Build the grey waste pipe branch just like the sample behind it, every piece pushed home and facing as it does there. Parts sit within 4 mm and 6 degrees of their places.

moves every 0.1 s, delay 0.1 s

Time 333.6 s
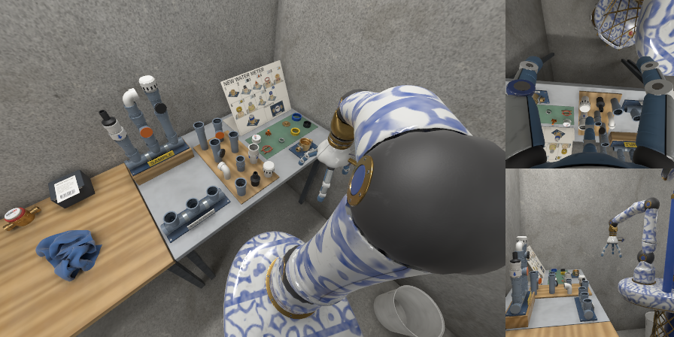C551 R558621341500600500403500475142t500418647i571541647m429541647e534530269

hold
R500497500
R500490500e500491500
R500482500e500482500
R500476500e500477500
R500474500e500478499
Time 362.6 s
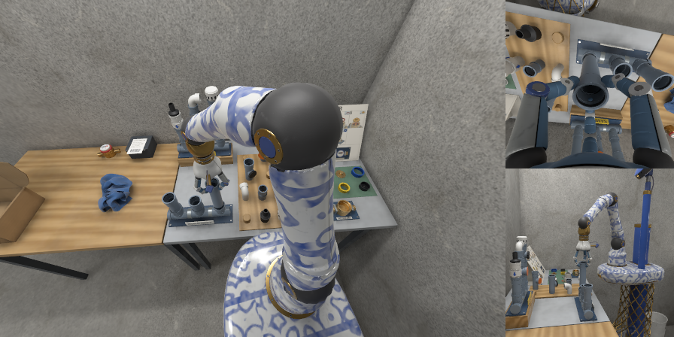C551 R467640344500600500404500528038t500474645i524514646m477514645e515535294

R501504501
R501508501
R500512501
R500516500
R500519500
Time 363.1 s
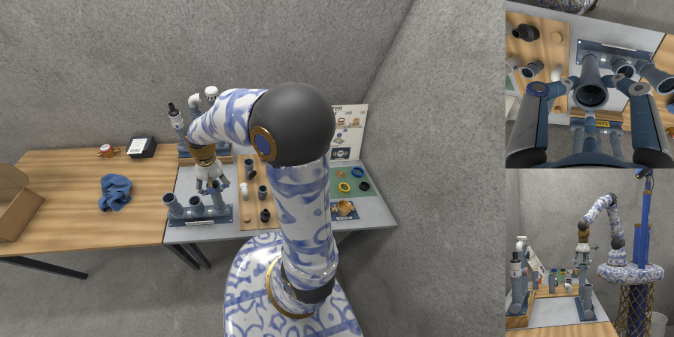C551 R467645345500600500404500528038t500474645i524514646m477514645e514535296

R500519500
R500517500
R500514500
R501512499
R500514500i459476469m540476469
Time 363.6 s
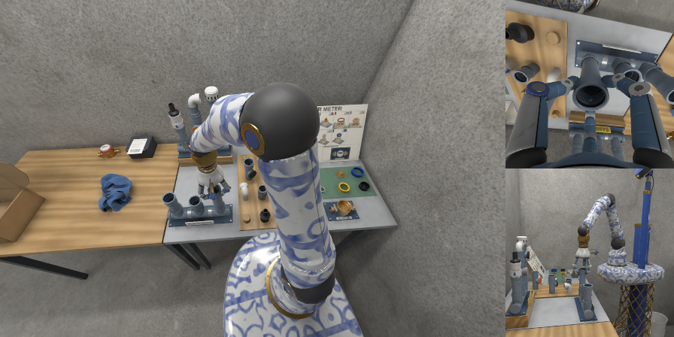C551 R467652345500600500404499528038t500475645i524514645m477514645e511537300

R500516500
hold
hold
R500508500
R500501500
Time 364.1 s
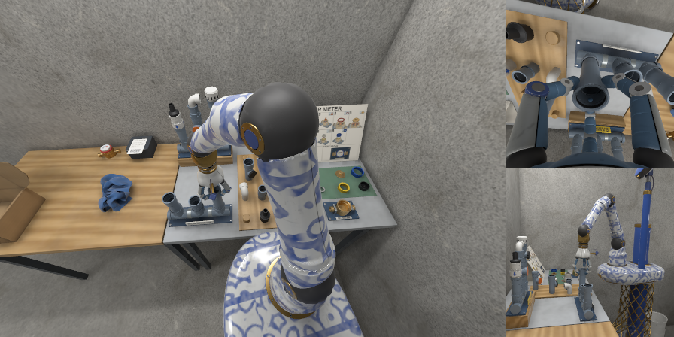C551 R467652345499600501404499528037t500475645i524515645m477514645e510537301

R499498500
R500496500
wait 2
Rt500527487i467481479m533481479
R500498500t500510496i487493495m513493495
R500499500t500499500i500500501m500500501
R500499500t500499500i501500500m499500500
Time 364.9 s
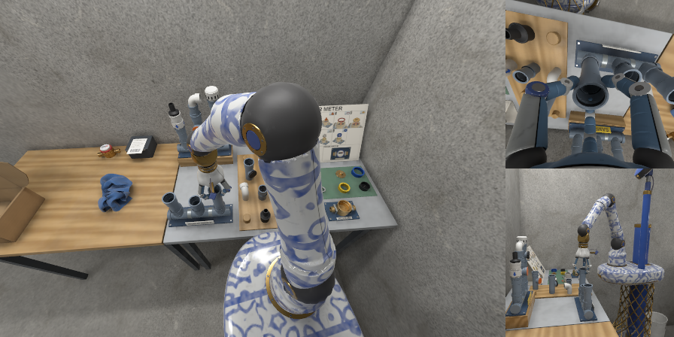C551 R468651345500600500404500528039t500474645i524514646m476514646e512537299

R500493500t500499500i501501500m499501500
R500486500t500499499i501501499m499501499
R501476500t500495499i504503499m496503499
R504470501t500488499i509505499m490505499
R518474506t500482501i515508500m484508500
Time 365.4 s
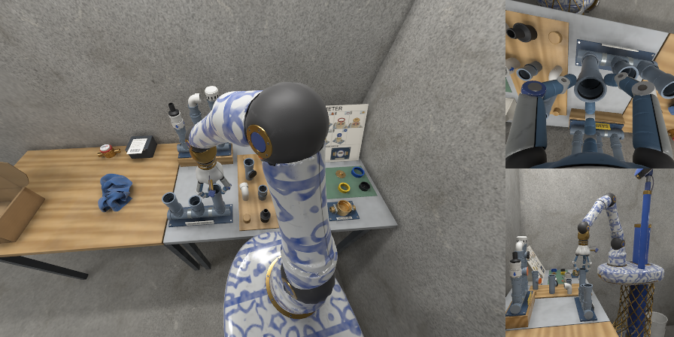C551 R468644345500600500404500528050t500468645i529517646m472517646e515535295

R534484511t500486501i512506501m488506501
R545499515t500493501
R550511517i502501500
R551518518
R551520517
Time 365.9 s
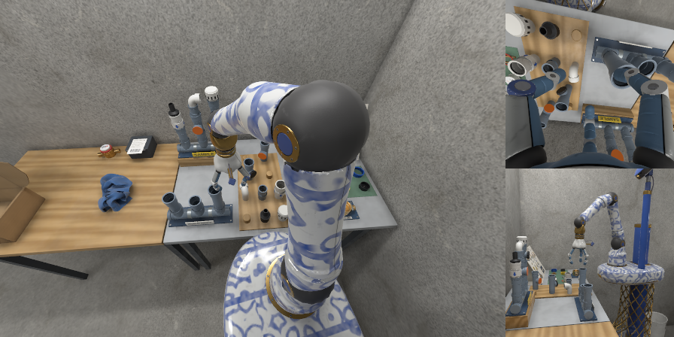C551 R488641352499600500404499528080t500452647i542524647m459524647e522533294

R551521517
R550522517
R549524516
R548525516
R545524515
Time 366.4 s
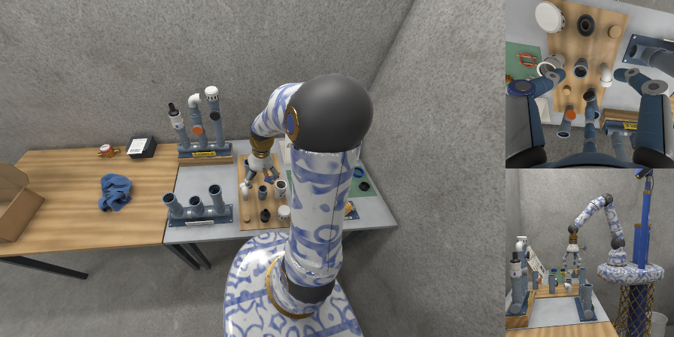C551 R511652360499600500404499528080t500452647i542524647m458524647e525535301

R541523514
R534521511
R525519509
R516514506
R508510503
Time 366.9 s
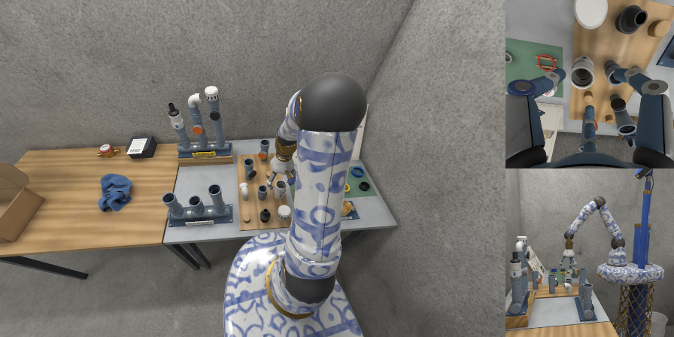C551 R531664367499600500404499528080t500452647i542524647m458524647e531540313

R504505501
R501502500500500499500
hold
hold
R500508500t500503500i498498500m502499500
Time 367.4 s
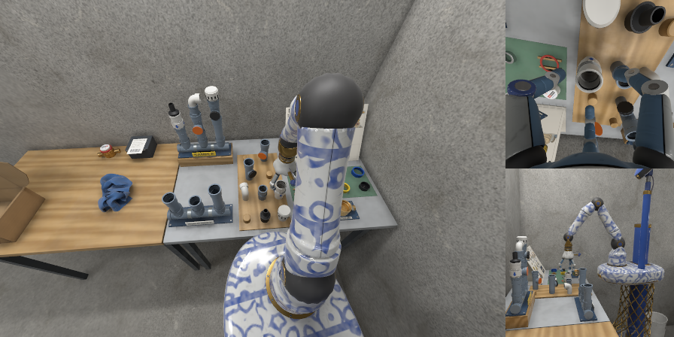C551 R533667368500600500404500528080t500452647i542524647m458524647e531542315

R500517500t500508500i493496500m507496500
R500522500t500512500i490494500m510494500
R500521499t500512500i490494500m510494500
R500516499t500512500i490494500m511494500
R500510500t500512500i489494500m511494500
